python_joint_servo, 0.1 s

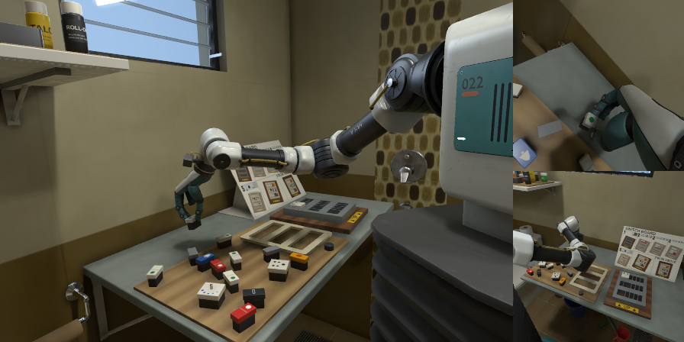R joints 6 59 99 38 -77 45, 441 -547 115, -9 7 -99, 80 -59 -11, 17, tips 15 30 124, 24 62 125, 6 63 125, -10 42 56, -22 41 51. Torso joints 365. Base. Camera 426 301 393, -20 -96 -18, -98 21 -4
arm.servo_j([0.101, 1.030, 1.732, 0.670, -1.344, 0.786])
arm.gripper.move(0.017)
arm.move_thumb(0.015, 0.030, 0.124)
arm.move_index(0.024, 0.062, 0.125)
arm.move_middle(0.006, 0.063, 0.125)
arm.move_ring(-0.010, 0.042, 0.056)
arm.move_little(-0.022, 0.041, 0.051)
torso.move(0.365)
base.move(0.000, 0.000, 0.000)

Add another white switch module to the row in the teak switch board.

arm.servo_j([0.159, 0.969, 1.666, 0.503, -1.470, 0.973])
arm.gripper.move(0.003)
arm.move_thumb(0.017, 0.050, 0.117)
arm.move_index(0.022, 0.051, 0.121)
arm.move_middle(0.005, 0.053, 0.121)
arm.move_ring(-0.010, 0.042, 0.057)
arm.move_little(-0.021, 0.041, 0.052)
